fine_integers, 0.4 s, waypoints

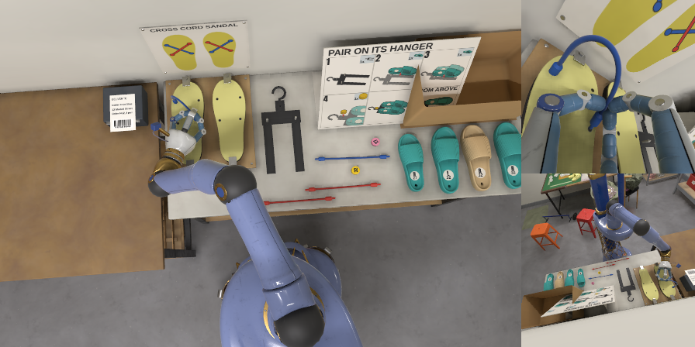R 703 56 837, 75 -62 -25, -55 -78 30, 4, tips 0 -12 133, 7 5 132, -7 6 131. Base. Camera 230 20 2160, 16 -6 -98, -37 -93 -1
70252,5623,83673,20626,-3915,14268,409,0,-1229,13281,697,508,13245,-696,605,13127,0,0,0

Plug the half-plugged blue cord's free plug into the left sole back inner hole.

70189,5230,82990,20629,-3908,14276,0,0,-907,13083,385,197,13000,-585,371,12987,-3,-6,-4
